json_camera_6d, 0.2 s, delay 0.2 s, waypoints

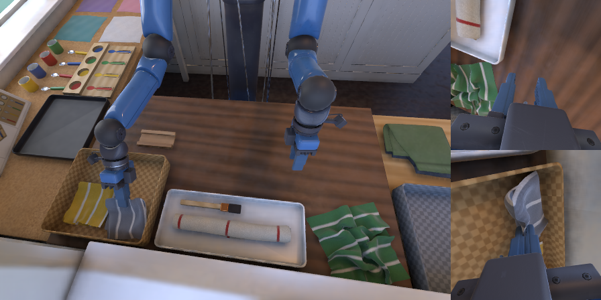R -311 159 677, -1 92 38, -15 38 -91, 4. L 206 31 640, 4 69 72, 3 -72 69, 32. Base. Camera 1540, -6 -49 -87
{"right": {"position": [-0.311, 0.159, 0.677], "rotation": [0.989, 0.066, -0.132, -0.147, 0.376, -0.915], "gripper": 0.004}, "left": {"position": [0.206, 0.031, 0.640], "rotation": [-0.999, 0.003, 0.051, 0.033, -0.723, 0.691], "gripper": 0.032}, "base": [0.000, 0.000, 0.000]}

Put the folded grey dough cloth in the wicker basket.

{"right": {"position": [-0.307, 0.151, 0.702], "rotation": [0.989, 0.065, -0.132, -0.147, 0.374, -0.916], "gripper": 0.002}, "left": {"position": [0.206, 0.032, 0.640], "rotation": [-0.999, 0.001, 0.052, 0.035, -0.727, 0.686], "gripper": 0.032}, "base": [0.000, 0.000, 0.000]}
